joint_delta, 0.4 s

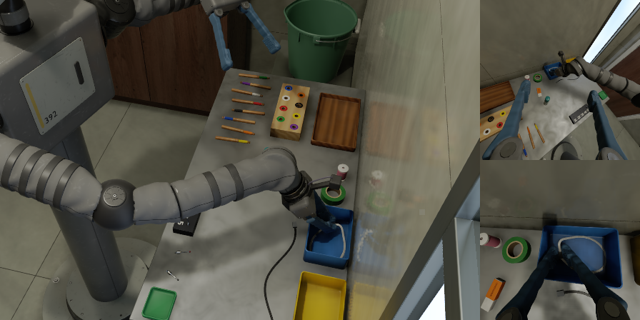R joints 76 -8 -81 49 -142 67 11, 721 170 908, 49 30 -82, 52 -85 0, 7. L joints 48 74 -4 142 -123 99 14, 434 267 1227, 73 -35 -59, -35 -93 13, 124. Camera 870 -531 1916, -33 57 -75, 86 52 2

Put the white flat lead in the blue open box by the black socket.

R500500500500500500500514
